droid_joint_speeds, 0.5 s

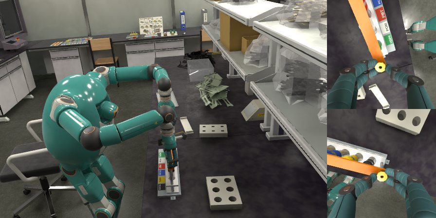R joints 78 64 -52 81 86 -99 93, 541 -323 973, 0 0 -100, 50 -87 0, 16, tips 0 -18 145, 12 16 146, -12 16 147. L joints 96 36 -69 90 -90 94 -118, 471 23 973, 1 0 -100, -98 20 -1, 16, tips 0 16 145, 12 -17 147, -12 -16 146. Torso joints 470. Base. Camera 764 -1328 1702, -20 89 -42, 98 19 -8

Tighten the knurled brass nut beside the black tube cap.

[-0.02, -0.02, 0.05, -0.01, -0.03, -0.02, 2.05, 0.99, 0.000, 0.000, 0.000, 0.000, 0.000, 0.000, 0.000, 0.000, 0.000, 0.00, 0.01, 0.00, 0.00, -0.01, -0.01, -1.59, 0.99, 0.000, 0.000, 0.000, 0.000, 0.000, 0.000, 0.000, 0.000, 0.000, -0.001, 0.000, 0.000, 0.000]
